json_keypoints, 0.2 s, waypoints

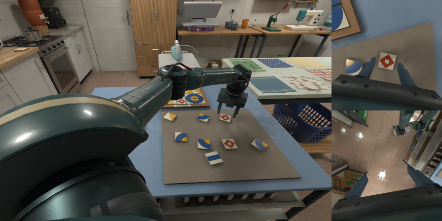R 300 -376 1241, 0 0 -100, 0 100 0, 110. L 636 363 956, 11 8 -99, 49 -87 -1, 60. Base. Head 55 38. Camera 79 70 1407, 45 65 -61, 82 -57 0
{"right": {"points": [299.7, -375.8, 1360.8, 299.8, -440.8, 1240.8, 299.6, -310.8, 1240.7]}, "left": {"points": [623.1, 354.0, 1075.3, 656.3, 328.6, 955.8, 616.6, 398.3, 956.9]}, "base": [0.0, 0.0, 0.000], "head": [0.959, 0.661]}

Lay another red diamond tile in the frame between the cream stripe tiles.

{"right": {"points": [299.5, -375.4, 1361.0, 299.6, -440.4, 1241.0, 299.4, -310.4, 1240.9]}, "left": {"points": [625.3, 353.5, 1072.8, 658.2, 327.9, 953.3, 618.3, 397.6, 954.4]}, "base": [0.0, 0.1, 0.000], "head": [0.958, 0.662]}
